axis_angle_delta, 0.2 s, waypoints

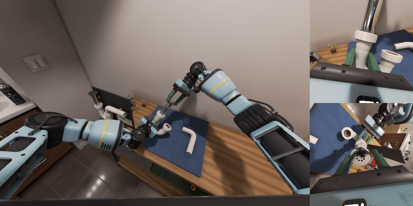R 561 -105 1079, -21 59 -78, -30 72 62, 66. L 538 -17 956, 83 -47 -31, -56 -71 -42, 35. Base. Camera 105 -1 1447, 77 -1 -64, -1 -100 0

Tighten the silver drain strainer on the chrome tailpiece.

right position: 0.0 0.0 0.0; rotation: 0.01 0.71 -0.71 0.7; gripper: 2.6
left position: 0.0 0.0 0.1; rotation: -0.95 -0.32 0.00 0.3; gripper: 2.5
base: 0.0 0.0 0.0
